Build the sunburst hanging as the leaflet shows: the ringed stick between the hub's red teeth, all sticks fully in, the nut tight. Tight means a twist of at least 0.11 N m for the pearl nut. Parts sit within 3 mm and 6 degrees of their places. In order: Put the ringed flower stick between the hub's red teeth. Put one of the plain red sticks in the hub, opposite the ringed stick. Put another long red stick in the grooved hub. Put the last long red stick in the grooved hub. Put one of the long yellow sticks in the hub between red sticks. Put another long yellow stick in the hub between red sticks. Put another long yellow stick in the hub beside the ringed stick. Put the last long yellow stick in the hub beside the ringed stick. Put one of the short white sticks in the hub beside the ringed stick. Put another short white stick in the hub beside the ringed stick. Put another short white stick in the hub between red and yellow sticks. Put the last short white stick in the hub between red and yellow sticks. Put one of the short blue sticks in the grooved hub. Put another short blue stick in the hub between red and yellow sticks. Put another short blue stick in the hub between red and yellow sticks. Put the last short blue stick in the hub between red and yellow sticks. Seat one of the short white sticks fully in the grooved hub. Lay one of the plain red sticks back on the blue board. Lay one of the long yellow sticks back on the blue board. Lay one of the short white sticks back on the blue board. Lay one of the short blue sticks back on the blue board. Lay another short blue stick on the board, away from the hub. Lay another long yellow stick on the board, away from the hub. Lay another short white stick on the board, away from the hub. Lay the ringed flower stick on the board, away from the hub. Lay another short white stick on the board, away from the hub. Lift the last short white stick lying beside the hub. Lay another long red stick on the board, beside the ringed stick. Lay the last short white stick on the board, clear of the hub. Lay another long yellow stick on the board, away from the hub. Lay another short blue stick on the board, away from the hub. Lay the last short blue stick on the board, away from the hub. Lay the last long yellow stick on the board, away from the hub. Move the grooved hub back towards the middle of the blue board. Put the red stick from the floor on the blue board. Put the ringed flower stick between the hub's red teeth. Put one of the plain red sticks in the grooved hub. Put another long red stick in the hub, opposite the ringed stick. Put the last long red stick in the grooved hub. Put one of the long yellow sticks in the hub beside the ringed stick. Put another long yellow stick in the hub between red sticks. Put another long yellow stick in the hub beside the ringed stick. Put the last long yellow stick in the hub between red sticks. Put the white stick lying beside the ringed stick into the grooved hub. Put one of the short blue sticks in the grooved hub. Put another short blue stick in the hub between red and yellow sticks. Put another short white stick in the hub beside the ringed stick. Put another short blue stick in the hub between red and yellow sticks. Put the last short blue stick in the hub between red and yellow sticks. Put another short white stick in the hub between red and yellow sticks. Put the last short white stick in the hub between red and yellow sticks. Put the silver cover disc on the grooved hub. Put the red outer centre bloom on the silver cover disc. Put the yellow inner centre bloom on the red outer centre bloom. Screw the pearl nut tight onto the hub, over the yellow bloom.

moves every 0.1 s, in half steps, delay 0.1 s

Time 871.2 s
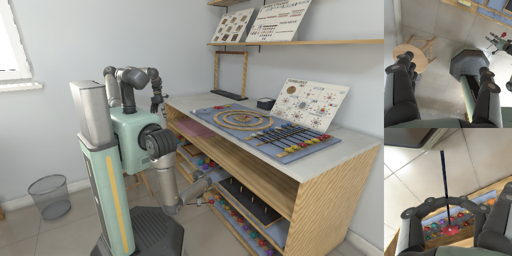C522 R509746515499600505490494599000t500490629i523603628m500506631r477600631e474681442 L439614602500600500566500425126t500576645i523426647m500426647r477426647e366541592

R500456500e499458501 L500454497e501456499
R499456499e501458501 L500456497e503458500
R499456499e503458500 L499458499e501458501
R501456499e501458501 L499456499e501458501
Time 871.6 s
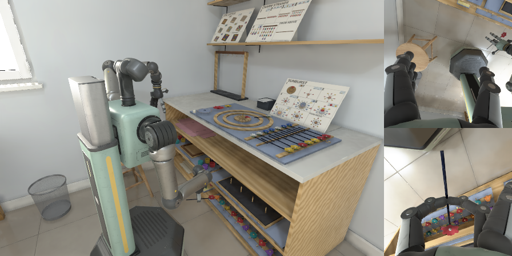C522 R509736515499600506490494599000t500490629i523603628m500506631r477600631e473672442 L439603602500600500566500425126t500576645i523426647m500426647r477426647e366531592

R501458499e503458500 L500456497e501458501
R499458499e504458499 L500458497e503458500
R499456499e500458500 L500456497e503458500
R500456500e499458501 L500454497e503458500
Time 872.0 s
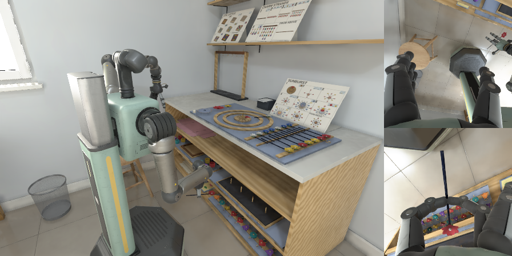C522 R509728515499600506490494599000t500490629i523603628m500506631r477600631e473662442 L439595602500600500566500425126t500576645i523426647m500426647r477426647e366522592

R500458500e503458500 L500456497e503458500
R500458497e504458499 L500458497e503458500
R500460497e506458497 L500460497e501458501
R500464500e512458492 L500464497e501460501
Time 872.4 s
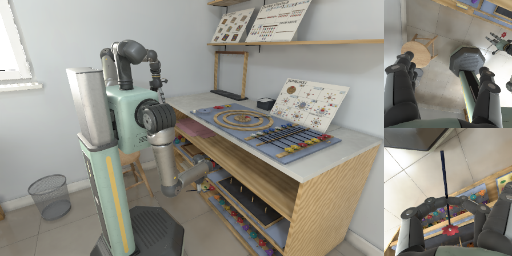C522 R508719515499600506490494599000t500490629i523603628m500506631r477600631e474653442 L439586602500600500566500425126t500576645i523426647m500426647r477426647e366513592

R500470500e517460489 L500468497e501464504
R500478497e513470493 L497476497e501474504
R500484497e504482499 L497482497e501484501
R499488499e499492501 L500488497e503490500
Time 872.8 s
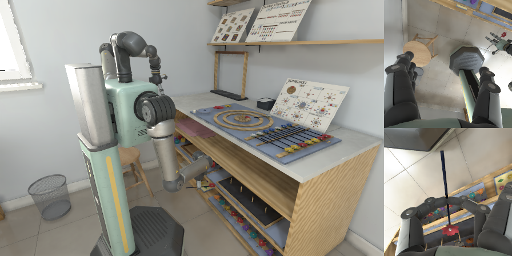C522 R509714515499600505490495599000t500490629i523603628m500506631r477600631e476646440 L439581602500600500566500425126t500576645i523426647m500426647r477426647e365507593

Re497498503
hold
hold
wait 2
R501494499e501494501 L499492499
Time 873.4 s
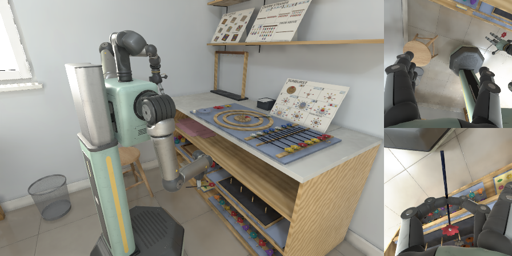C522 R508713515499600506490494599000t500490629i523603628m500506631r477600631e476646440 L439581602500600500566500425126t500576645i523426647m500426647r477426647e365507593

R501486499e501486501 L500484497e503486500
R500476500e501478501 L500476497e503478500
R499470499e503472500 L499470496e503472500
R499464499e503464500 L499464496e501464501
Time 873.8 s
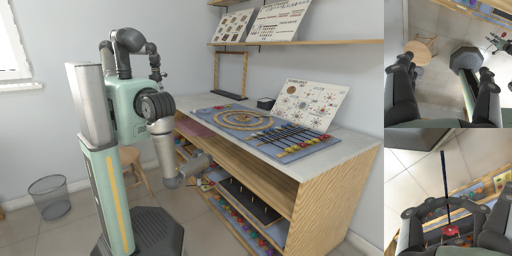C522 R508708515499600506490494599000t500490629i523603628m500506631r477600631e476642440 L439575602500600500566500425126t500576645i523426647m500426647r477426647e365502592

R500456500e499460501 L500456497e503458500
R499450499e491458508 L500450497e503454497
R500448497e487460512 L500446497e503454497
R500452497e490460510 L500450497e503456497
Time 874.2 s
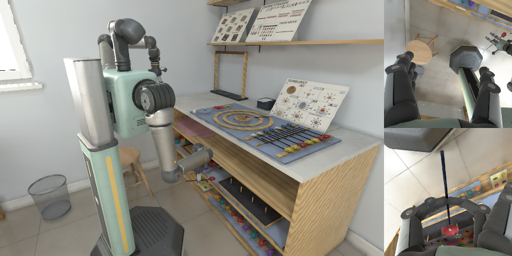C522 R508698515499600506490494599000t500490629i523603628m500506631r477600631e474633442 L439566602500600500566500425126t500576645i523426647m500426647r477426647e365493592

R501458499e498460504 L500456497e503458500
R500458500e501460501 L500458497e501460501
R500458500e501458501 L500458497e501460501
R499456499e501458501 L500456497e503458500
